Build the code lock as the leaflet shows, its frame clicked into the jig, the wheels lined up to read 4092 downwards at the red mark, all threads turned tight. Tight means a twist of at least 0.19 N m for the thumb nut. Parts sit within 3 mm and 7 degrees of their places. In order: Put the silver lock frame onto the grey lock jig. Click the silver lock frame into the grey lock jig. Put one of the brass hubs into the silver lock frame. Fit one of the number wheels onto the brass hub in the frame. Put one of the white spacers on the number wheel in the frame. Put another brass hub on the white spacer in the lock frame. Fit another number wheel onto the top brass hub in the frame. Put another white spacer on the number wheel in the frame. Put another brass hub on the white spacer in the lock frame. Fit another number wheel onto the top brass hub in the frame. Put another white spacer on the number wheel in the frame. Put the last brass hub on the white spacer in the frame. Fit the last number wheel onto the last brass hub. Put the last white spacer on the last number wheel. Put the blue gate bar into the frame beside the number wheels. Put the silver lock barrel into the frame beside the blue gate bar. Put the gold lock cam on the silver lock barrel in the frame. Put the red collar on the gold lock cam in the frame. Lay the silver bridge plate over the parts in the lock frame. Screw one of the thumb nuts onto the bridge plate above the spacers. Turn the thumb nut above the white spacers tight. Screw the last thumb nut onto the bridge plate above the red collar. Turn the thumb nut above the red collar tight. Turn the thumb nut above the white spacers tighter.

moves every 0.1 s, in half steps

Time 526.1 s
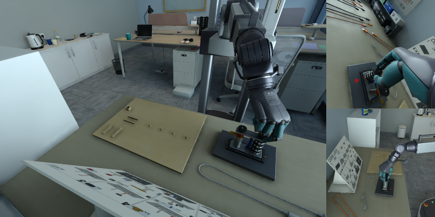C536 R570586327500600501521501402026t515526622i523566623m506568623r491531579l482532570e567532377

Rt500504500i500493499m500495500
Ri500499500m500495500
Rt500499500m500495500
Rt501506498i499497499m500497498r500500499
Rt502520493i498489497m500491496r500499496l501499497
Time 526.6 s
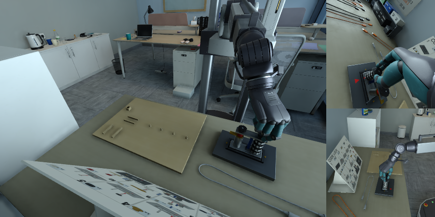C536 R570586327500600501521501402020t515528622i524564623m506563624r491531579l482532570e567532377

Rt503527489i498485496m499488494l501499496
Rt503525490r500499496l502499496
Rm499488494r500499496l502499496
R498498500500510500500i498486496m500488495r500499496l501499496
R498500500500528500500r500499496l501499496
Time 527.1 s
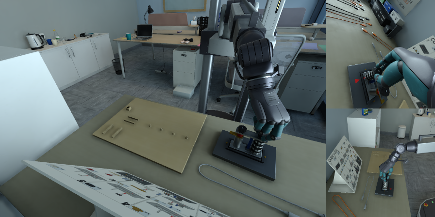C536 R570586327500600501518501402016t514531621i524562623m506562622r492530573l484531564e567532378

R498500500500548500500r500499496l501499496
R498500500500564500500t506526489i497486496m499487494r500499496l501500497
R498500500500572500500t508529487i497484495m499484493r500499496
R498500500500572500500t510532484i497483494m499482491r500499496l500500498
R498500500502572502500t510533483i497482494m499481491r500499496l500500498
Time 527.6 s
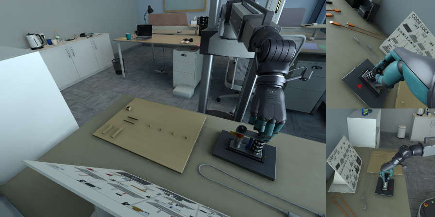C536 R570586327501600500462501408015t511531621i525560622m507562623r492528569l484530559e580532379

R498500500502574502500t511533483r500500496
R498500500500570502500t512533483m496480490l500501499
R498500500500558502500
R498500500500540500500
R498498500502520500500t514533483r500500497
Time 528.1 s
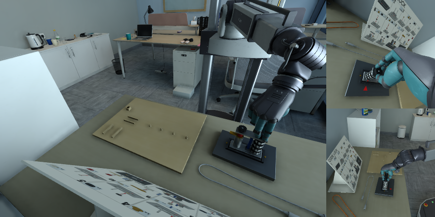C536 R570586327500600500419500442014t510532621i526560622m506562623r492528566l483531557e592532371

hold
hold
R498500500500500500500t514533482i495481493m499481490r500501498
hold
hold
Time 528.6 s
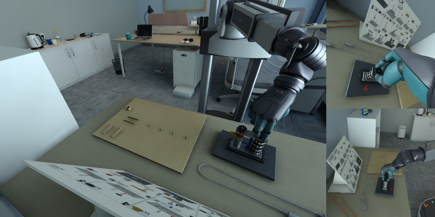C536 R570586327500600500417500444015t512532621i526560622m507562623r492529564l483531556e592532371

Rt507518493i497490497m499490496r500500499
Rt499500500i499500500m499500500r500499500l501500500
Rt499500500i500501500m499501500l501500500
Rt500499500l500500501
Ri500501500m500500499l499500500
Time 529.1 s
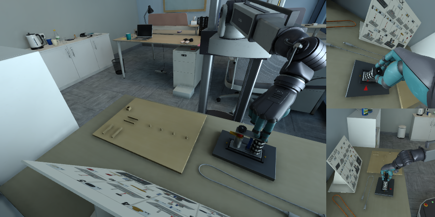C536 R570586327500600501417500444018t511530621i526562623m506564623r493528564l484531556e592532370

Rt501499499m500501499
Rt501496500i500505501m500504500r500500501l500500501
Rt503493500i499509500m500509500r500500503l500500502
Rt503494501i498508500m500508500r499502507l500500507
Rt502497501m500504500r499502507l500501511
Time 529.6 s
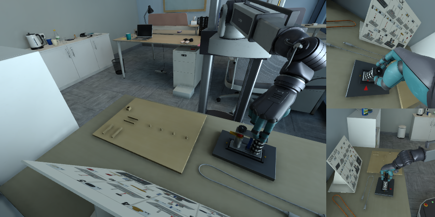C536 R570586327500600501417500444032t514524621i525570624m506572623r492528567l483531559e592532370

Ri499501499m500499500r499502508l500502509
Rt501501500r499502506l500501507
Rr500501503
Rr500501502l500500504
Rr500500501l500501502
Rl500501502
hold
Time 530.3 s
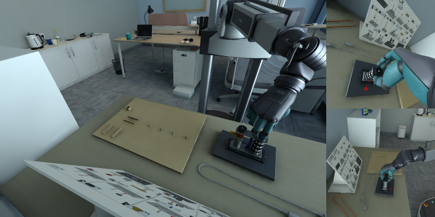C536 R570586327500600501417500444032t515524622i524571623m506571623r491531578l482532570e592532370

hold
hold
hold
hold
R498498500500472506500
R498498500499444510500
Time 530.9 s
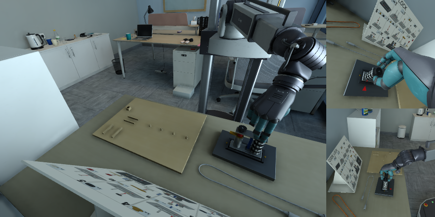C536 R570585327497600501426498432032t515524622i524571623m506571623r491531578l482532570e591532372

R498498502498422506500
R498500502498408502500
R496498502498402500500
R496498500500404498500
R496498498502414494500
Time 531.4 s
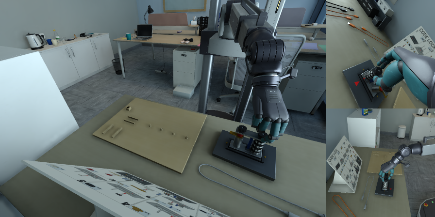C536 R570586327496600498494498400032t515524622i524571623m506571623r491531578l482532570e575533381

R496498498505432492500t500501500m500499500
R496498498506460494500t500504500i500497500m500495500
hold
Rt500504500i500497500m500495500
R500500500500500498500t500504500i500496500m500495500
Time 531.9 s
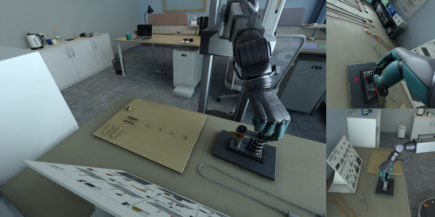C536 R570585327500600501526501403025t515527622i524568623m506566623r491531578l482532570e566532377

Rm500495500
Rt500503500i500496500m499500500
Rt500499500i500496500m500501500
Ri500496500
Ri500496500
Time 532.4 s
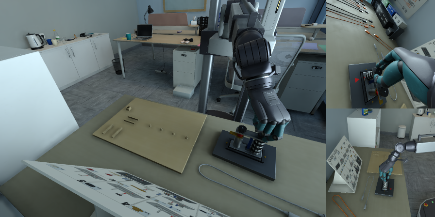C536 R570585327500600500526500404021t515529622i524563623m506565623r491531578l482532570e565532377

Rt501508498i499497499m500495498
Rt502519494i498492498m499490496r500499496l501499497
Rl502499496
Rt502520492i498490497m500490496r500499496
R496500498500502500500t503523490i498488496m500488495r500499496l502500496
R496500498500518500500t503524489i498487496m500487494r500499496l501499496
R498500500500536500500t503526488i498486496m499486494r500499496
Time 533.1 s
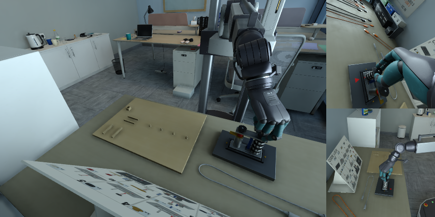C536 R570586327501600501521500402015t515532621i524562622m506563622r492530573l483531564e567532377

R498500500500550500500t504529486i497485495m499485493r500499496l501499496
R496500498500560500500t506532484i496483495m499483492r500499496l501500496
R496500498500564500500t508533482i496483494m500482491r500499496
R496500498500564502500t510533482r500499496l500500498
R494500498502564502500r500500496l500500498
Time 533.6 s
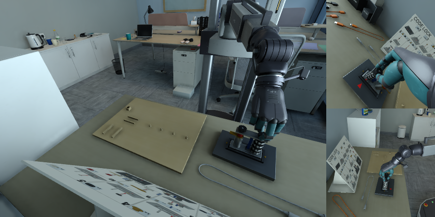C536 R570586327501600500468501405014t509533621i524561622m508563622r492528568l484530559e579532379

R496500500502566500500
R498500500500566500500t513530485i497484495m497483492r500500497l500501499
R498500500500564502500t514529486i497485495r500500497
R498500500500556502500t515530485i496484495
R496500498500544500500t516534482i496482494m496480491
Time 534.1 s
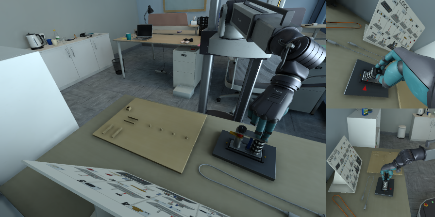C536 R570586327500600500424500435014t508533621i525560622m509563622r492528565l483531556e591532372

R496500498502526500500t516534481r500501498
Rt517534481m498481491
R498500498i495481493m502489495
Rm502492495
Rt512527487i495484495m500493496
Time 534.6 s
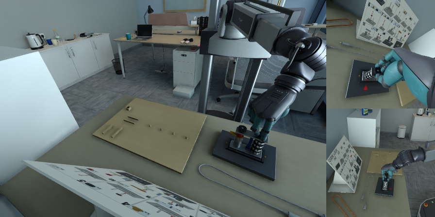C536 R570586328500600501414500448011t511533621i527561623m505558621r492529564l483531556e593532370

Rt504509497i498494499m500497499r500500499
Rt499499500i500499500m500499500r500499500
Ri499500500m499500500r500499500
Rt500500499i500501500r499500500
Rt501500499m500501499r500501500
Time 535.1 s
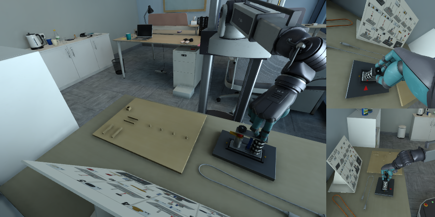C536 R570585327500600501414500448015t509530621i527562623m504559621r492528564l483531556e593532369

Rt502498500i500503501m500503500
Rt503495500i499508500m501509500r500500503l500499504
Rt505492501i498509500m501514501r499501505l500500504
Rt505493501i498507500m502513501r499501505l499501507
Rt503497501i498503499m502506501r499501504l500500505
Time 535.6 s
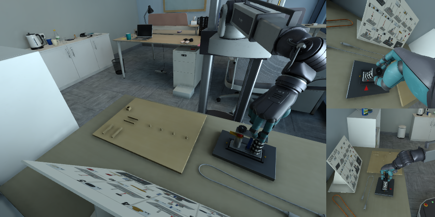C536 R570586327500600501415500448033t514523621i525571624m505572622r492529569l482531561e593532369

Rt501501501i499500499m501499501r500501503l500501508
Rr500501503
Rr500501503l500501506
Rr500501503
Rr500501503
Rr500500502l500501502
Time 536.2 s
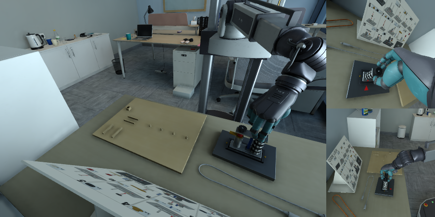C536 R570586327500600501415500448032t515524622i524571623m506571623r492532577l482532569e593532369

R498500500500496500500
R500498500500472506500
R500498500499444510500
R498500502498420506500
R496500502498406502500
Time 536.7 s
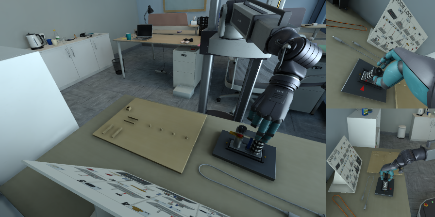C536 R570586327495600500440497420032t515524622i524571623m506571623r492531578l481532570e588533376

R496498502498400500500
R496498500498402498500
R494498498502414494500
R496498498507428491500t500502500m500499500
R498498498506456494500t500506500i500496500m500495500
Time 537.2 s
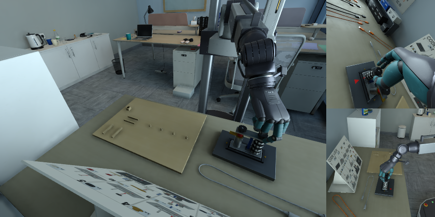C536 R570586327498600500520500402032t515524622i524571623m506571623r492531578l481532570e568532378

R496498498502484496500
R498500500t500506500i500496500m500495500
Rt500505500i500496500m500495500
Rt500500499i500496500m500495500
Ri500496500m500495500
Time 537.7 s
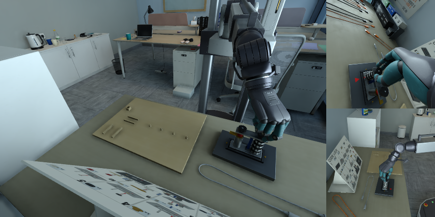C536 R570585327500600500526500404020t515530623i524565623m506564623r492531578l481532570e566532377

Ri500496500m501500500
Ri499495499
Rt501506499i499498500m500496499
Rt503520493i498491498m499487495r500499497l501499498
Rt504528488i498486496m499483493r500499496l502499496
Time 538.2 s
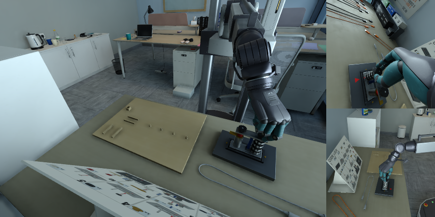C536 R570586327500600500526500404018t515530622i524563623m506563623r492531578l482532570e566532377

Ri498486496r500499496
Rt504529487i497485495m499483492r500499496l502500496
R498500500500502500500t504528488i497486496r500499496l502500496
R498500500500516500500t504528487r500499496
R498500500500534500500t505532485i497484495m500481491r500499496l501499496
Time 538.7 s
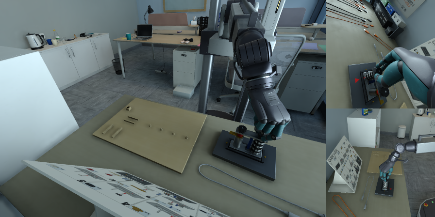C536 R570586327500600500522500402015t514531621i524561623m505562623r492530572l484531563e567532377

R498500500502548500500t507535482i496482494m500480490r500499496l500499496
R496500500502558500500t508537480i496482494m499478489r500499496
R498500500500564500500t510537480m496477488r500499496l500500497
R498500500500566500500m496477488r500499496
R496500500500564502500
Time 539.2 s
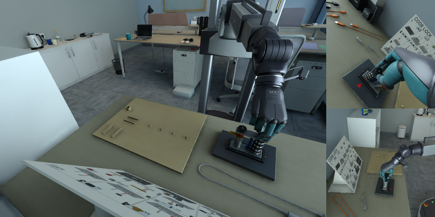C536 R570586327501600501468501405012t508533620i523561623m503560622r492528567l483530558e579532379

R498500500500564502500t515535480i497480493m502482490r500500497l500501499
R500500500500566500500
R500498500502564500500t518535481
R498498498502556500500i495479492m505486493r500501498l501500500
R498498496502546502500
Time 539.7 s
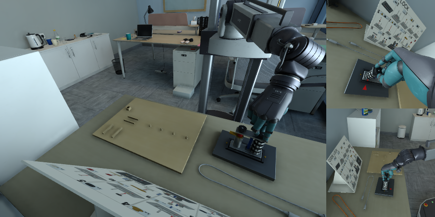C536 R570586327501600500425501434008t507535620i527560622m501556621r492528565l483531557e591532373

R498500496502528502500t511533482i493483494m504485492
R500500494500512500500
hold
hold
Rt509527487i496483495m498488494
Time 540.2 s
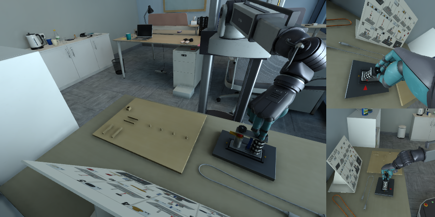C536 R569586328500600500414500449009t508535620i525562623m508558622r493529564l483531556e593532370

Rt504511497i499493499m499495498
Rt500499500i501500500m500501500r500500501
Ri500501500r500500501
R504500494t501500499r500500499
Rt501500500i500501500m501501500r500500499
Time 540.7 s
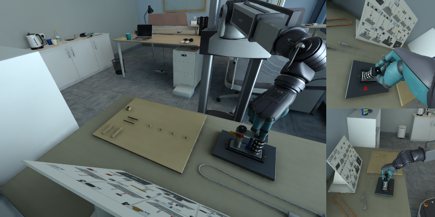C536 R569585328499600500414500449014t507532620i526563623m507560622r493529565l483531557e593532370

Rt501499500i500503500m501502500
Rt503494500i500508500m501507500r500500503l500500502
Rt506490500i499509499m500510499r499501505l499500508
Rt508490501i498506500m499510499r499501505l499500506
Rt505495501i498502500m499506500l499501509
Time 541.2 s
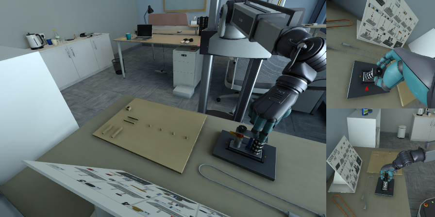C536 R570586327500600500414500449032t512524621i525572623m508571622r492529570l482531562e593532369

Rt502500501i499499500m499501501r499502505l500501507
Rr499502505l500501505
Rr500501503
Rt500501500r500501503l500501502
Rr500500502l500501502
hold
R498500500500496500500r500500501
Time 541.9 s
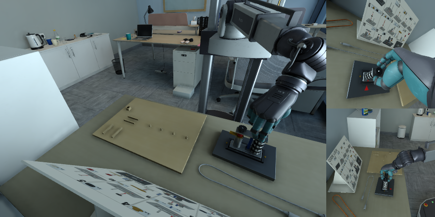C536 R570586327500600500414500449033t515524622i524571623m507572623r492531577l481532569e593532369

R498500500500474506500r500500501l501500501
R498498502501446510500
R498498502498422506500
R496500502498406502500
R496498502498400500500m500499500l500500501
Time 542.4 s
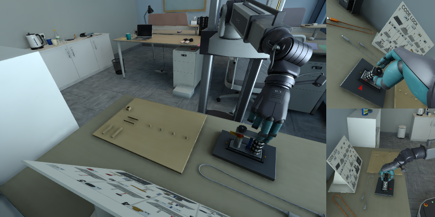C536 R570586327495600499455497411032t515524622i524571623m507572623r492531578l482532570e585533379

R496498500498402498500
R494498498502412496500
R494498498507426491500m500499500
R496498498505454492500t500504500i500497500m500495500
R498500498502480496500m500495500
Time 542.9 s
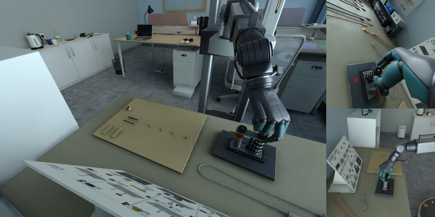C536 R570586327499600500525500403031t515524622i524570623m507570623r492531578l482532571e566532377

Rt500504500i500496500m500494500
Rt500504500i500496500m500494500
Rt500504500i500496500m500494500
Ri500496500m500500499
Rt500499500i500496500
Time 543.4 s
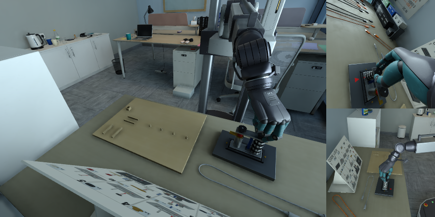C536 R570586327500600500527500404020t515530622i524564623m507564624r492531578l482532571e566532377

Ri500496500
Rt500503499i499499500m499497499
Rt502517494i498493498m499490497r500499497l501500498
Rt503522492i498490497m499488496r500499496l502499496
Rt503522492i498489497m499488496
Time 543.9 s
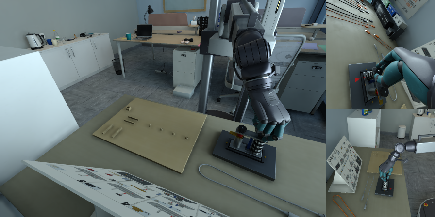C536 R570586327500600500527500404017t515531621i524562623m506564623r492531577l482532570e566532377

Rt503525490i498487497m499487495r500499496l502499496
R498498500500502498500t503526488i498486496m500486494r500499496l502500496
R498498500500516500500t503527488i498485496m500486494r500499496l501499496
R498500500502532500500r500499496l501499496
R498500500502546500500m499485494r500499496l501499496
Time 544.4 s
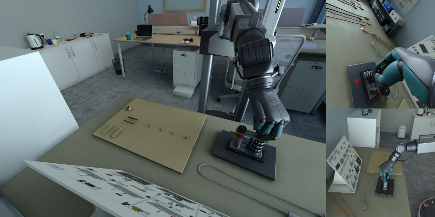C536 R570586327500600501519500402015t514532621i525561623m506563623r492530572l483530563e568532378

R498500500500558500500
R496500500500564500500t507527488i497488496m500485493r500499496
R496500500500564502500t510530485i496486495m500483491r500499496l500501499
R494500500500564502500t513533483i496484495m500480490r500499496l500501499
R494500500500566500500t515536479i495482493m499477488r500500496l500501499
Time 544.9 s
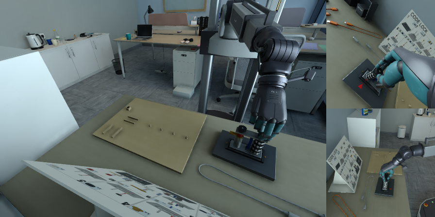C536 R571586327500600500459501409013t507534620i525559622m506564623r492528567l484530558e582532378

R494500500500566500500l500501499
R498498500502564502500t517536480i495480493
R498498500502558502500r500500497
R498498502500550500500t521536480
R500498500500530500500t521536479i494481493m497481490r500501498
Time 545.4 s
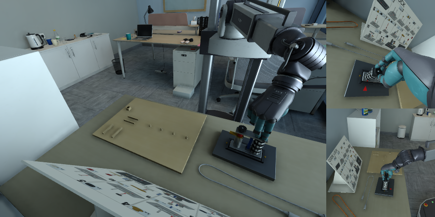C536 R570586327500600500417500444009t504535620i526559622m508561622r492528564l483531557e592532371

R500498500502512500500t523535478i494481492m497480489
hold
Rt524536478i496478492m500482491
Rt520531483i493480492m500486493
Rt508514496i494491498m501495498
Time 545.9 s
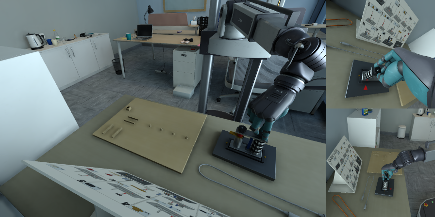C536 R569586328500600501414500448004t509536620i532559622m504553619r492529564l483531557e593532370

Rt497499500i496501500m500506502r500499500
Rt497498500m500510504r500499500
Ri498499500r500500499
Rt499498500i498499500m500510504r500501500
Rt500497500i498500500m500512504
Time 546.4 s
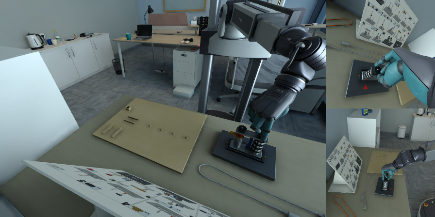C536 R570585328500600501414500449008t506535620i530563623m504552618r493529564l483531557e593532370

Rt502494500i497504500m500519504r500500503l500500502
Rt505491501i496509500m501527505r499501507l500500506
Rt507492502i494510499m502529504r499501506l499500509
Rt506494502i496506500m503512502l499500505
Ri498500500m502498500r500501503l500500506
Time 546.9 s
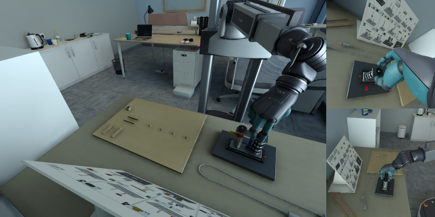C536 R570586327500600501414500448038t512525622i524574623m506581623r492530572l482531564e593532369

Rt502499500m500492500r500501503l500500505
Rm500492500
Rt501500500m500495500r499501503l500501502
Rl500501502
Rr500500502
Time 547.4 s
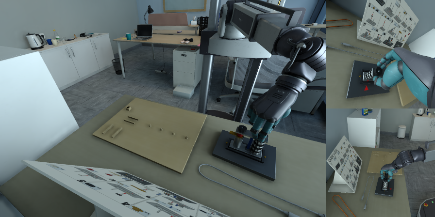C536 R570585327500600500414500448033t514524622i524571623m507571623r491531577l482531569e593532369

Rr500500502l500501502
R496500500500498500500r500500501
R498500500500476504500
R500500500501450510500
R498500502499424508500
R498500502498406502500
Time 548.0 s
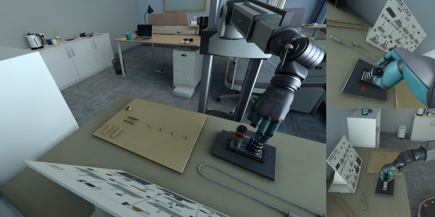C536 R570586327495600500438497422033t515524622i524571623m507571623r491532578l481532570e589533376

R496498502498400500500
R496496500498402498500
R496498498502412496500
R496500498505424492500i500499500m500499500
R496498498505450492500t500504500i500496500m500495500
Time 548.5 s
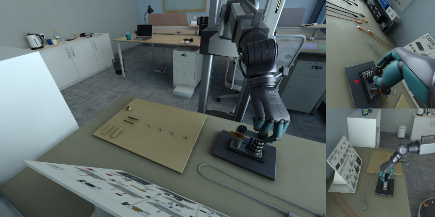C536 R570586327497600499511499401033t515524622i524571623m507571623r491532578l481532570e569532378

R496498498504480496500t500505500i500495500m500494500
Ri500495500m500494500
R498500500500500498500t500504500i500495500m500494500
Rt500504500i500495500m500494500
Rt500504500i500494499m500499499
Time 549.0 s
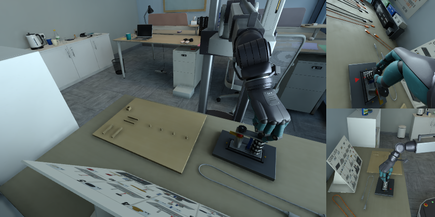C536 R570586327500600501526500404021t515529622i524565623m507564624r491532578l481532570e566532377

Rt500499500i500495499
Rt501511497i499495499m499492497r500500499l501500500
Rt503524490i498489497m499484494r500499496l502499497
Rt504530487i497485496m499482493l502499496
Rr500499496
